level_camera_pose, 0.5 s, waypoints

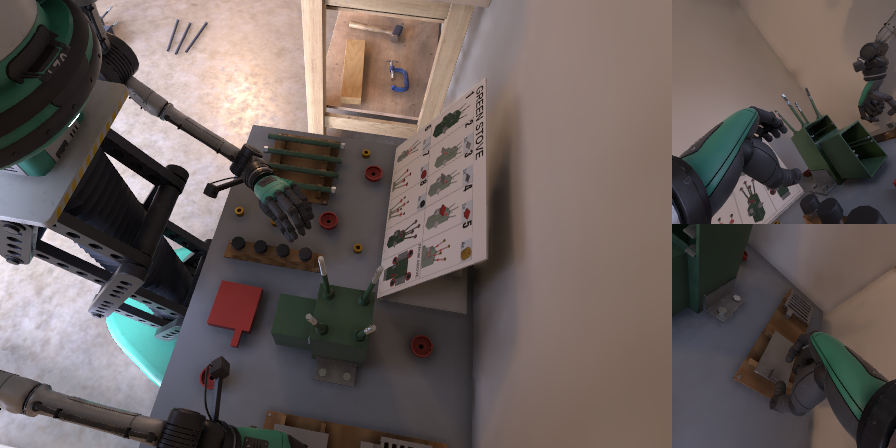R -93 837 30, 0 100 0, 99 0 -17, 19, tips 17 23 107, 17 70 108, 6 44 74, -10 40 66, -22 39 60. L -74 755 404, 52 42 -75, -24 91 34, 60, tips 15 -9 124, 21 -85 126, 4 -85 125, -12 -85 122, -27 -87 110. Base. Camera 883, 2 87 49, 100 -2 0
R477709257500600500599500483019t500500500i500500500m500500500r500500500l500500500 L482689351552542425476591534060t500500500i500500500m500500500r500500500l500500500 B500500500

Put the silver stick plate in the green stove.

R476716257500600500599501483019i499500500m500500501r499500500l500500499 L482689351552542425476591535060t500501500m500499500
